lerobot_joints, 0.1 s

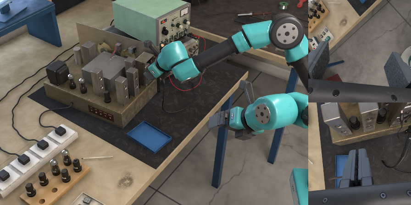R joints 3 28 94 -69 34 -110, 751 -417 255, 56 -31 -77, -47 -88 1, 3. L joints -44 4 120 -29 31 156, 462 6 396, 51 -43 -75, -86 -21 -46, 94. Camera 560 804 1161, 11 -75 -65, -99 -12 -2
{"right_j1.pos": 2.6, "right_j2.pos": 28.0, "right_j3.pos": 94.1, "right_j4.pos": -68.5, "right_j5.pos": 34.3, "right_j6.pos": -110.1, "right_grip.pos": 3, "left_j1.pos": -44.0, "left_j2.pos": 3.8, "left_j3.pos": 119.7, "left_j4.pos": -29.0, "left_j5.pos": 31.0, "left_j6.pos": 155.7, "left_grip.pos": 100}

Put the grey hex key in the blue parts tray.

{"right_j1.pos": 2.2, "right_j2.pos": 28.3, "right_j3.pos": 101.3, "right_j4.pos": -78.2, "right_j5.pos": 30.7, "right_j6.pos": -99.4, "right_grip.pos": 0, "left_j1.pos": -44.0, "left_j2.pos": 3.8, "left_j3.pos": 119.7, "left_j4.pos": -29.1, "left_j5.pos": 30.9, "left_j6.pos": 155.8, "left_grip.pos": 100}
